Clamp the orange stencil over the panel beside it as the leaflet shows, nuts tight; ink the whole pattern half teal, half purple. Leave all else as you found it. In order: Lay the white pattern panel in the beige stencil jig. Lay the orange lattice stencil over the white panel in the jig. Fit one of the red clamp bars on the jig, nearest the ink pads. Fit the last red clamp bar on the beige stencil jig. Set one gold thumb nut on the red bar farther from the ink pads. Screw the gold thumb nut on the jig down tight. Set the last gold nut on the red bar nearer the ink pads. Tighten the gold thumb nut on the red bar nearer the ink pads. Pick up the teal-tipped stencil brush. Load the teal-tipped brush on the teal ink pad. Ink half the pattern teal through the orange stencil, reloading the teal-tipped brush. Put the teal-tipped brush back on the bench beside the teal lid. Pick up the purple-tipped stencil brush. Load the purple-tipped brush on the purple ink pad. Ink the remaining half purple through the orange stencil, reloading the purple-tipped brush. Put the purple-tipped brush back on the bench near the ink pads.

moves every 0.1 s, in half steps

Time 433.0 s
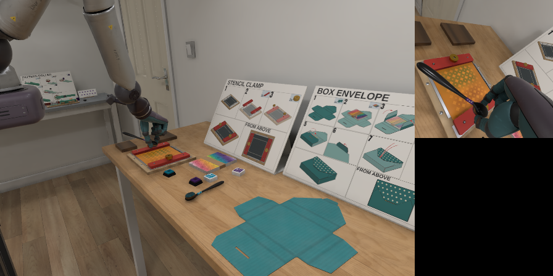C518 R447577480496600502547500589007t516533624i516563625m507545563r490543555l478542551e435446416

R591492416496540493500
R592496414494540492500
R592498414494540492500
R594500412492540492500
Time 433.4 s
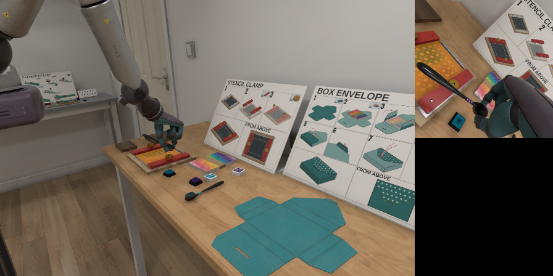C518 R464576465500600499566501575007t516533624i516563625m507545563r490543555l478542551e433443412

R594504412492540492500
R585512423490536489500
R570524435487530486500
R549534454483522485500
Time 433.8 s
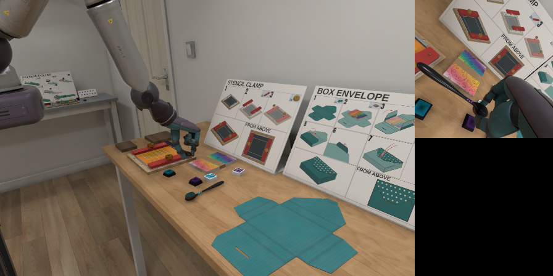C518 R479579452505600493581500559007t516533624i516563625m507545563r490543555l478542551e434444415

R530538472479514484500
R514534487481506487500
R503526495484502490500
Rt500511497i502487496
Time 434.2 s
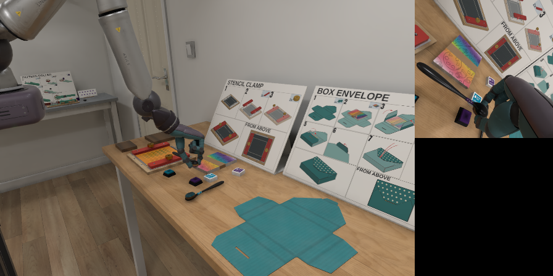C518 R482585449511598482583500555007t516533624i516563625m507545563r490543555l478542551e437447429

hold
R498500500
hold
hold
R499512498497500497500
